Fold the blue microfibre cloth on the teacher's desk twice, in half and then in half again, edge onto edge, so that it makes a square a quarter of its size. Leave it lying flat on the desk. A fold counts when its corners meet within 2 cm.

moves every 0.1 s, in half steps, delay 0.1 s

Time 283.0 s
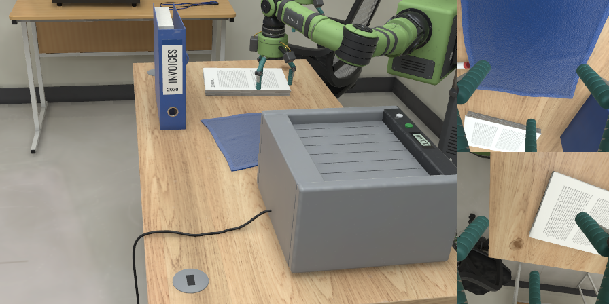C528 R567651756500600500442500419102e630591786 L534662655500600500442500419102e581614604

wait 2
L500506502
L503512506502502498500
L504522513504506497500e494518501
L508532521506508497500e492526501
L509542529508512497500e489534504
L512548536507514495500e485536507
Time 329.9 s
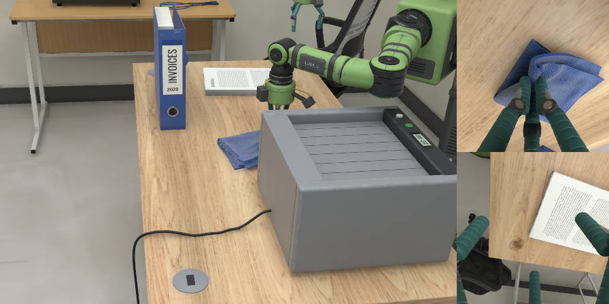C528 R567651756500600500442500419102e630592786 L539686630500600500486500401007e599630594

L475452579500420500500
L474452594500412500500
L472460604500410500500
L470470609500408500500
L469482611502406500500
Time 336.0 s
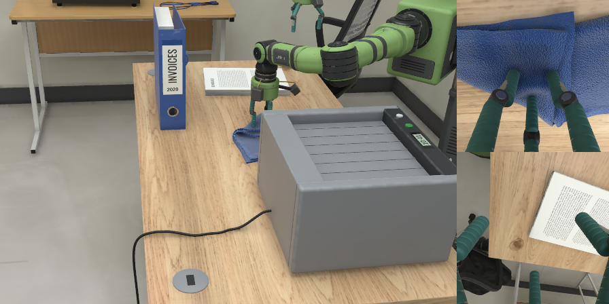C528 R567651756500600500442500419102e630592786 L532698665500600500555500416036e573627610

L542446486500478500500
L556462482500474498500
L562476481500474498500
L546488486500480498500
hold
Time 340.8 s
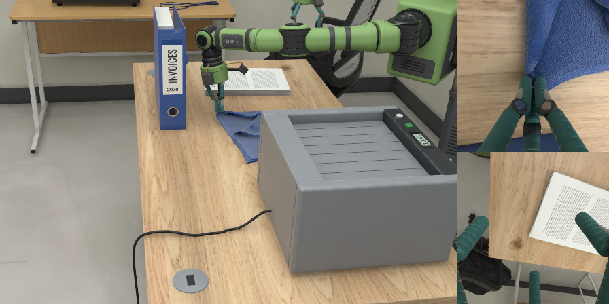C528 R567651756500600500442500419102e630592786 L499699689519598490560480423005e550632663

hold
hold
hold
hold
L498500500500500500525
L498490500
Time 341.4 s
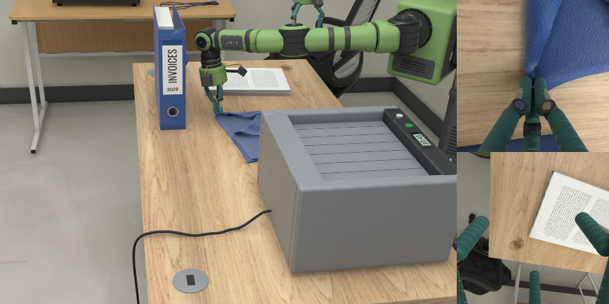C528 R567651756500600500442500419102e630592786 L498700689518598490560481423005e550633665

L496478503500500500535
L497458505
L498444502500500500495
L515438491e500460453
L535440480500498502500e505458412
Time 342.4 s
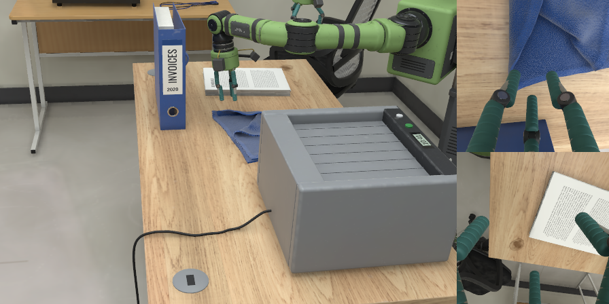C528 R567651756500600500442500419102e630591786 L508684683514599492563485424037e553623643

L624496433511482518497
L634508428509482517500
L635522427508484513497
L630536430505488507500
L610538442503490504500
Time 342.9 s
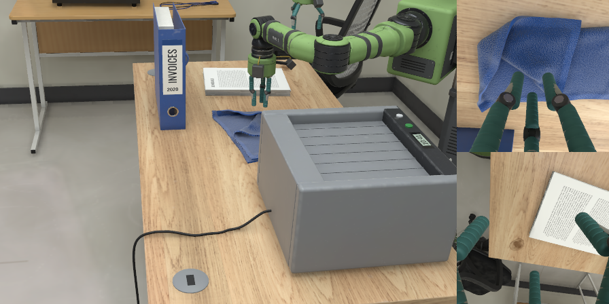C528 R567651756500600500442500419102e630591786 L530683671503600498571497430027e570625613

L573530463
hold
hold
hold
hold
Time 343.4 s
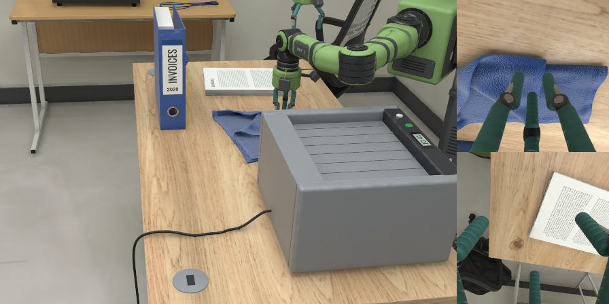C528 R567651756500600500442500419102e630591786 L547689662500600500575500434026e582626602

L495520495500480500500
L489540494500462500500
L486556492500456500500
L489558494500464500500
L493552497
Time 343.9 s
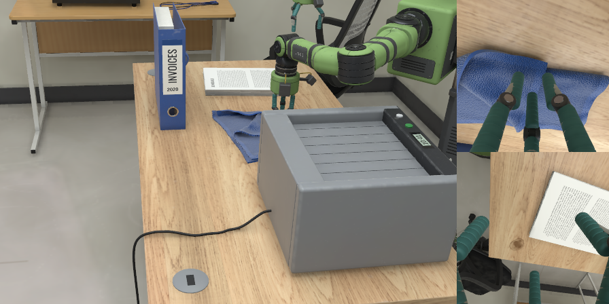C528 R567651756500600500442500419102e630591786 L546694662500600500584500446026e582626603

L498544498500490500500
L498528500
L496514501500498500490
hold
L496502503500500500490
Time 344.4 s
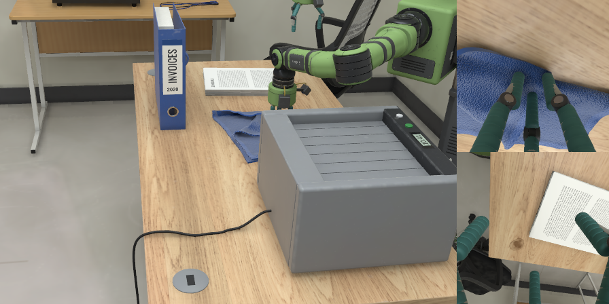C528 R567651756500600500442500419102e630591786 L544702661500600500589500454022e580627604

L496502503500502500492
L494502503500502500494
L496502503500502500495
hold
hold
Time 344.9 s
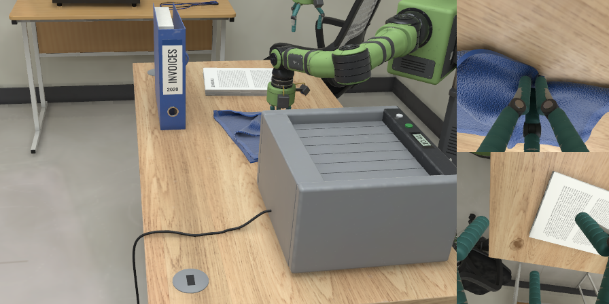C528 R567651756500600500442500419102e630591786 L544702662500600500589500454007e579627604

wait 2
L498498500
L497474507
L493446516500498498500
L484418527499498496500
L476406537497496492500
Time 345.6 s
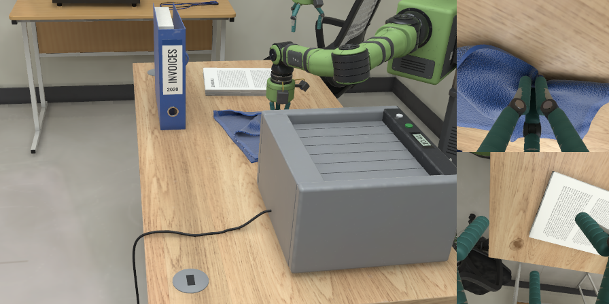C528 R567651756500600500442500419102e630591786 L543697663501600500589499454007e579627605

L461404545494494491500
Re500502500 L447410554494494489500e433480567
L431422561492492487500
L418438563492492487500
L407462559491492485500
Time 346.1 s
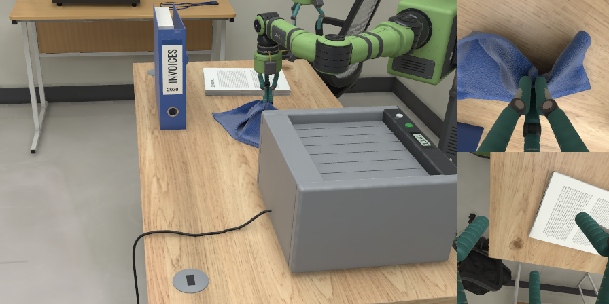C528 R567651756500600500442500419102e630592786 L533679673508600496590492458007e569624614

L402490554492492487500
L400520544492494489500
L404546533494494491500
L410566522495496495500
L421578514497496496500
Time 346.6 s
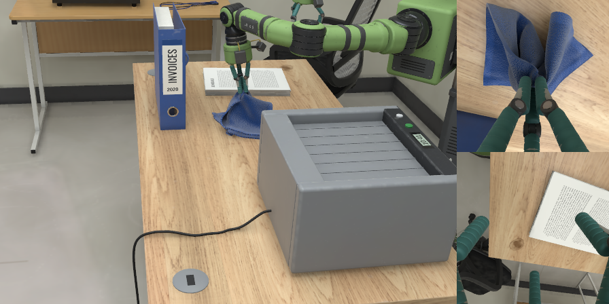C528 R567651756500600500442500419102e630592786 L514680683517598492591481463007e555622636

L434582506
L444580504498498500500
L455572500
L465564500
L477544498
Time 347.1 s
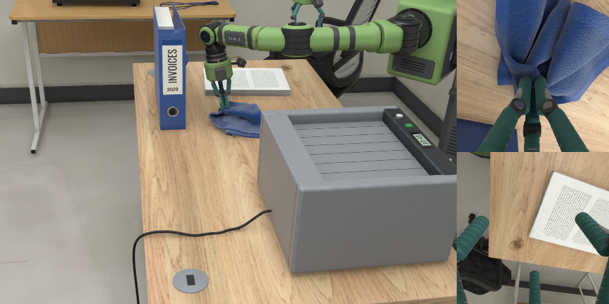C528 R567651756500600500442500419102e630592786 L502695684519598491591479464007e551628653

hold
hold
hold
hold
hold
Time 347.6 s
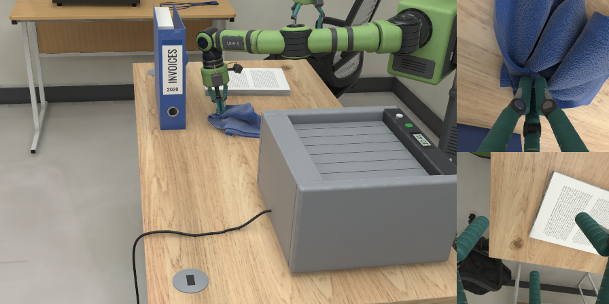C528 R567651756500600500442500419102e630592786 L500698684519598491591479464007e550631658

hold
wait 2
L500502498
L500498498500500500529
L500488498
L500472498500500500539
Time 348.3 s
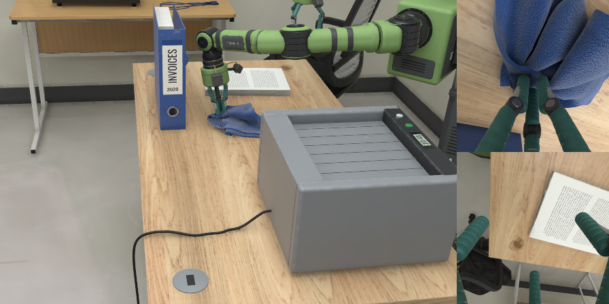C528 R567651756500600500442500419102e630592786 L500698684519598491591479464019e550631658

L500450500e499468492
L502430498500500500504
L517416495500502502500
L538412487500506502505
L561426477505516505500
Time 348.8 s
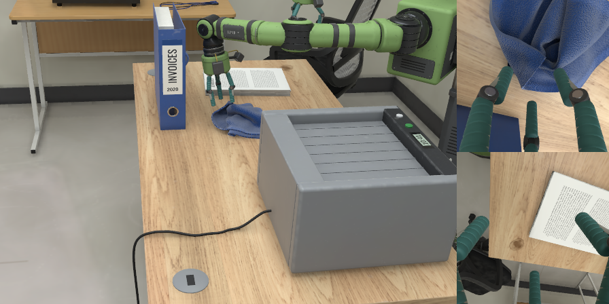C528 R567651756500600500442500419102e630592786 L500688684518598491591479464055e550626655

L582444469508524509506
L599464464513534514500
L613480462515542518500
L625492458516548520500
L634506454515552516500
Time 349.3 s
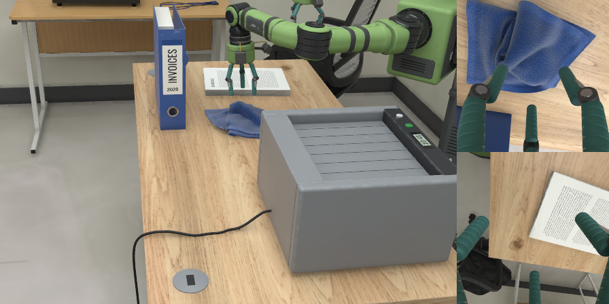C528 R567651756500600500442500419102e630592786 L518677678508600495583491445067e558621631

L638518453512552512500
L634528454507548505503
L615532463504538501500
L575524477
L537512489500512498500
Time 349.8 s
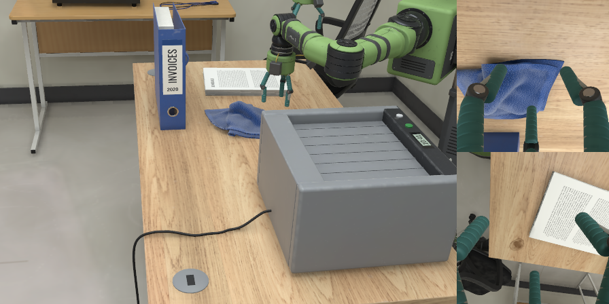C528 R567651756500600500442500419102e630592786 L544681669499600500562501421070e575625608

hold
L502502500
hold
hold
hold
L482524503499498506492
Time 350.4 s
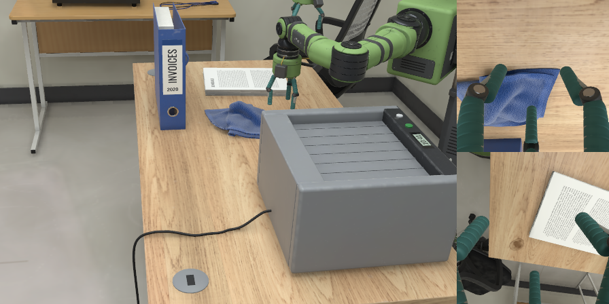C528 R567651756500600500442500419102e630592786 L547682668500600500559500419070e578626606

L466550504500494512485
L456574506499494516500
L458580503499494516495
L470578503498498514500
L482572501498498511500
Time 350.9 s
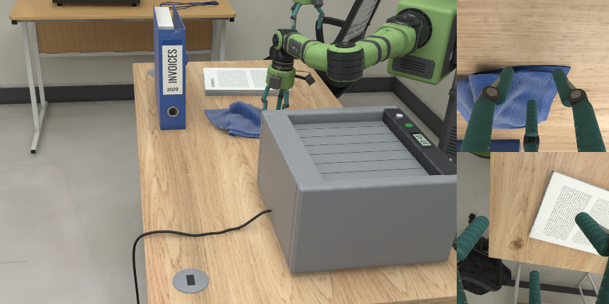C528 R567651756500600500442500419102e630592786 L540693669492600499562504421053e576626607

L492562499
L496552499501500504500
L494534499
L490516500500500502487
L487502498
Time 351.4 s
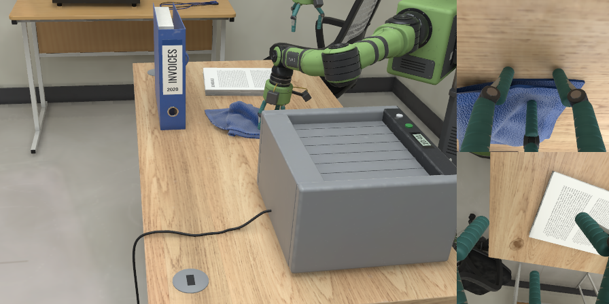C528 R567651756500600500442500419102e630592786 L539703669488599498562506421053e574628609

L484500499500500500490
L485502497500500500490
L483502497500500500490
L485502497500500500490
L487502498500500498490
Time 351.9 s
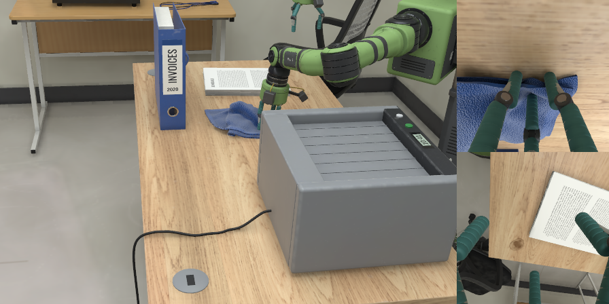C528 R567651756500600500442500419102e630592786 L536703668487599498562506421031e574628609

L490502500500500500490
L496504499500500498490
L498504500500500500490
L500504500502500498491
L500502500502500498494
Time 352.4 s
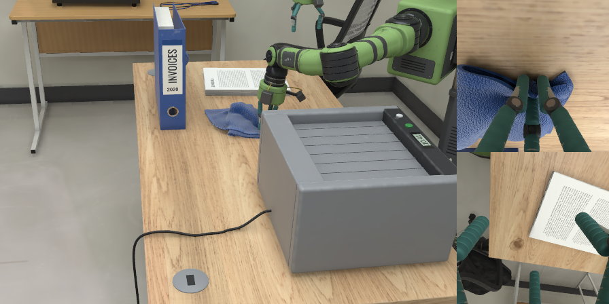C528 R567651756500600500442500419102e630592786 L534703668487599498562506421012e573628610

L502502500500500498494
L502504500500500498495
L502504500500500500495
L502504500500500500495
L502500500
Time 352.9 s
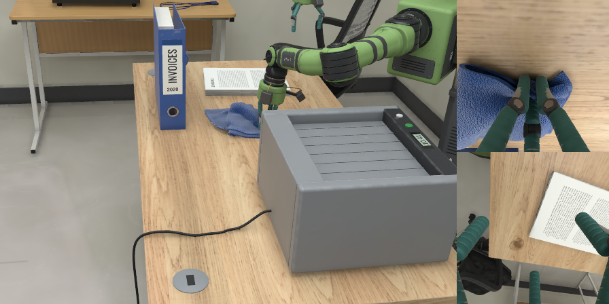C528 R567651756500600500442500419102e630592786 L534703668487599498562507422009e573628610

L502490500
L500474498500502498500
L499454494499508496500
L496442489499514496500
L498452490499514496500
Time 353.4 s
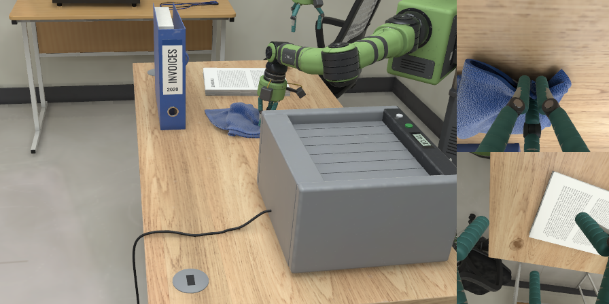C528 R567651756500600500442500419102e630592786 L534699668488599498560506420009e574628609

hold
hold
hold
hold
hold
L497472482494520499500
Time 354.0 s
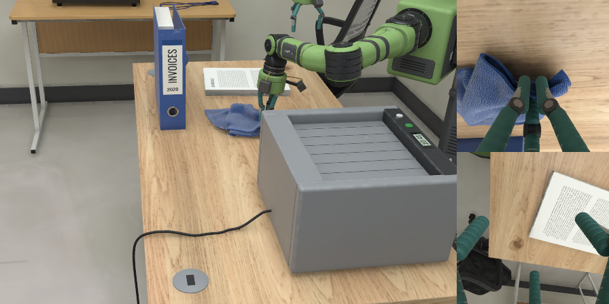C528 R567651756500600500442500419102e630592786 L534694667490599499556505417009e575627608

L494448465487542498500
L492432443484562499500
L494436430482572499500
L494450420484578499500
L495464414486584500500
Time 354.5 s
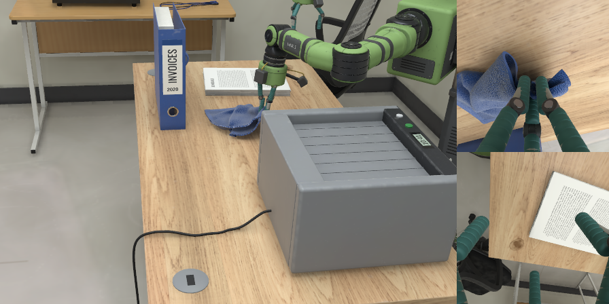C528 R567651756500600500442500419102e630592786 L532684658489599494527497404009e579626605

L496482407490586500500
L497498403494586501500
L501516404496582501500e578506458
Re502504500 L504532410498576500500e573508465
L507548424500564498500
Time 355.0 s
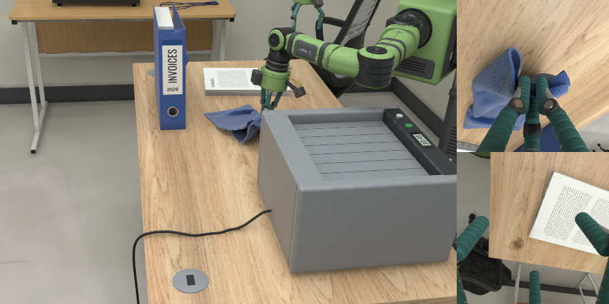C528 R567651756500600500442500419102e630592786 L532682639486599496470492405009e592625597

L508558440503552495500
L511566459505538493500
L516566477505528491500
L519564491504516489500
L518554501504510489500
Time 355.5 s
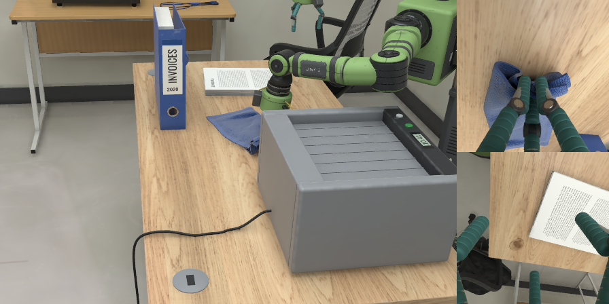C528 R567651756500600500442500419102e630592786 L534694629489599503443496418009e600626593

L513538504505504491500
hold
hold
hold
hold
L500502500
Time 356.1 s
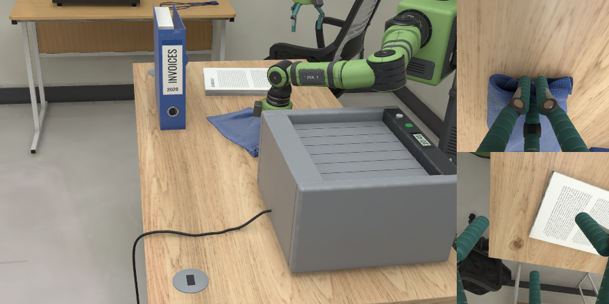C528 R567651756500600500442500419102e630592786 L536700630494600505441501419009e599626593

L500504500500502500522
L502502498
L501496496500502500540
L503490491500500500540
L505480491500500500524
Re500500502 L505458491e515504495
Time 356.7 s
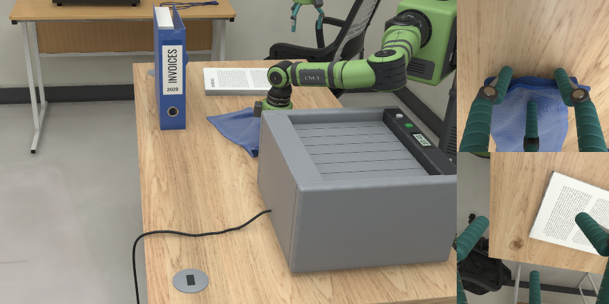C528 R567651756500600500442500419102e630592786 L536700629494600505440501420062e599626593

L500436498500494498493e510504496
L485424519497470494500e479504508
L469422542494440491487
L456434563494412487500
L449446570496394489495
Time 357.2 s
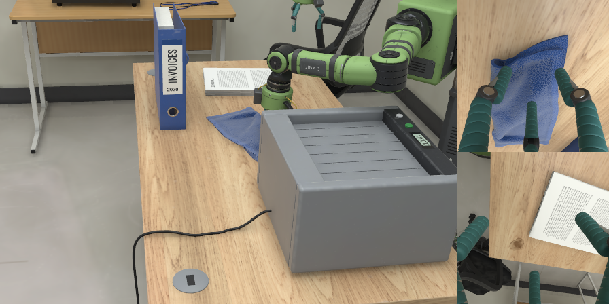C528 R567651755500600500442500419102e630592786 L535689630495600504451501413054e598626594

L446464572497384492500
L446478572499380496496
L448488572500376498500
L447492570500376500495
L446494572500374500500
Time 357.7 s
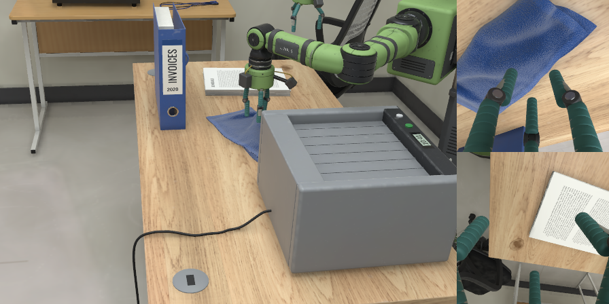C528 R567651756500600500442500419102e630592786 L524681645500600500526500403044e581625603

L442498575500374500497
L439502580500374500500
Re500500500 L437508582500376500497e436496574
L436510584500376502500
L434512585500378502497
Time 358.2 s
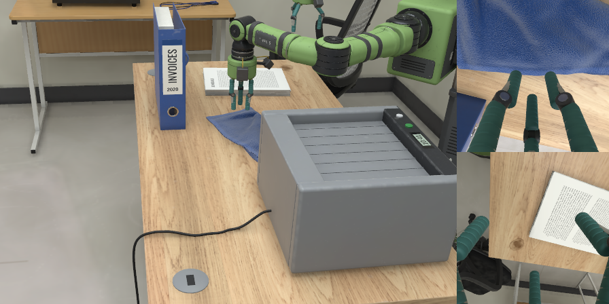C528 R567651756500600500442500419102e630592786 L513681660501600500591499458033e567626616

L434520585500380502500
L434532585500386502500
L436542584500394502500
L441546577500408502500
L459536554500436500500
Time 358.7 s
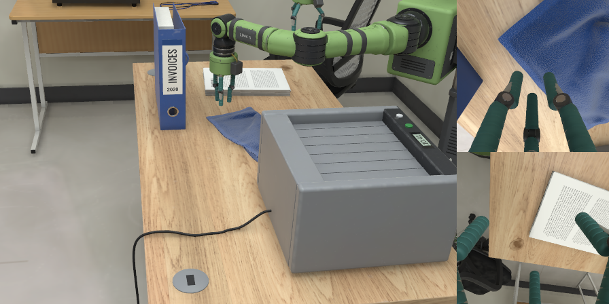C528 R567651756500600500442500419102e630592786 L499685677500600500593500538029e556627636

hold
L494508509
hold
L500500500500500502500
hold
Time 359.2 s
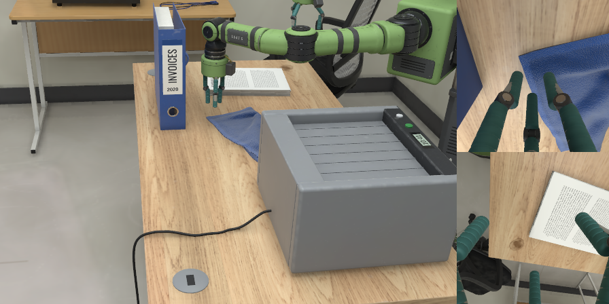C528 R567651756500600500442500419102e630592786 L494690684501600500578499562029e552629646

hold
L496520503500500500496
L495542505500500500495
L493560507e496518521
L495564507
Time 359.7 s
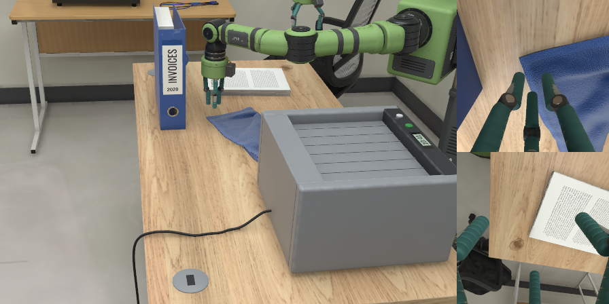C528 R567651756500600500442500419102e630592786 L494692684500600500578500562025e552630646

L497556505
L500548502
L502532498
L502516500500500500492
L504504499
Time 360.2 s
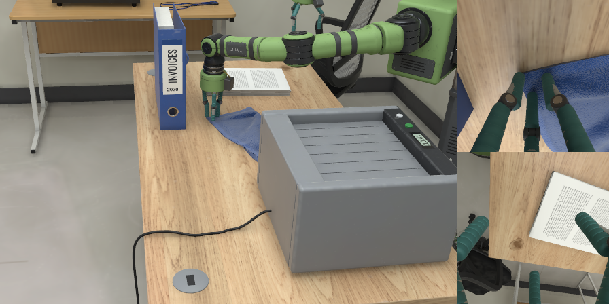C528 R567651756500600500442500419102e630592786 L493702685500600500578500562024e552634649

L506504499500500500490
L506504497500500500492
L506504497500500500493
hold
hold
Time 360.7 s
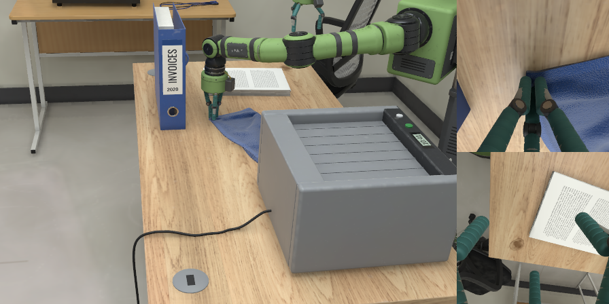C528 R567651756500600500442500419102e630592786 L494703685500600500578500562006e552634648

hold
hold
L500504500500500500490
hold
hold
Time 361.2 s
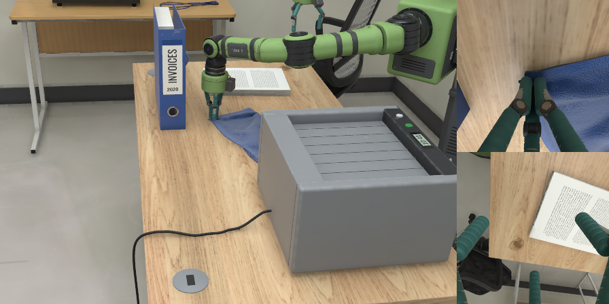C528 R567651756500600500442500419102e630592786 L494703685500600500578500562005e552634648

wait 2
L502500500
L504484499
L510462496500502498500
L515444493500504498500
L523434490500508500500
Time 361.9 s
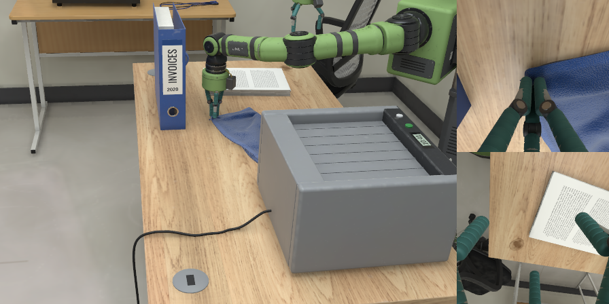C528 R567651756500600500442500419102e630592786 L495700685500600500579500562005e552633646

L530432487500512500500
L536434484500516500500
L539434481500518498500
L537438479500518498500
L528454485
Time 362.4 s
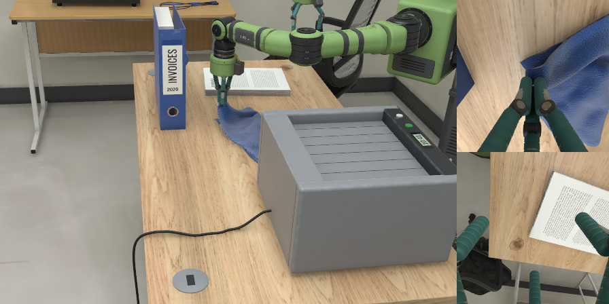C528 R567651756500600500442500419102e630592786 L501688682499600500583500555005e555628638

hold
hold
hold
hold
hold
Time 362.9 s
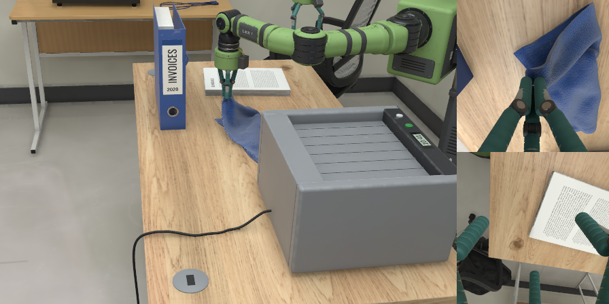C528 R567651756500600500442500419102e630592786 L504682680500600500586500551005e556626634

hold
hold
L500500500500502500500
hold
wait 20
L499522492500498500500
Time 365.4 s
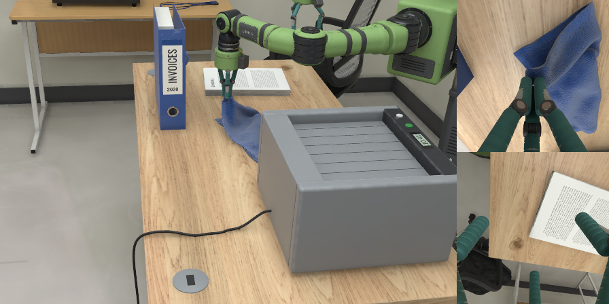C528 R567651756500600500442500419102e630592786 L504682680500600500586500550005e556626634

L495544485500496500500
L494564479500494500500e501510494
L490570479e503514495
L491570483500496500500
L490568490
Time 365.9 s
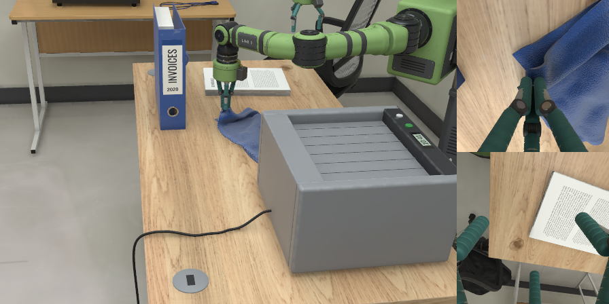C528 R567651756500600500442500419102e630592786 L503690678500600500585500552005e557628633

L493562495
L494552501
L490534504500498502500
L487518508500496502500
L478506512500492502500
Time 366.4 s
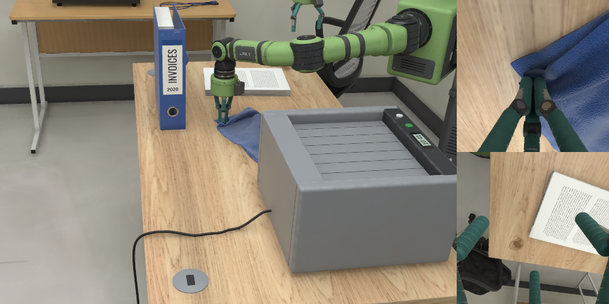C528 R567651756500600500442500419102e630592786 L501702676500600500584500554005e556632635

L471506517500490500500
L467506520500488500500
L467504520500488500500
L478502514
L487498506
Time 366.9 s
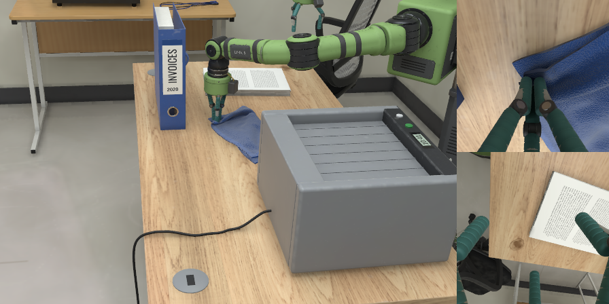C528 R567651756500600500442500419102e630592786 L496702680500600500580500560005e554633641

L494494503
L498490500500500500524
L500482500
L500472500500500500530
L500454500
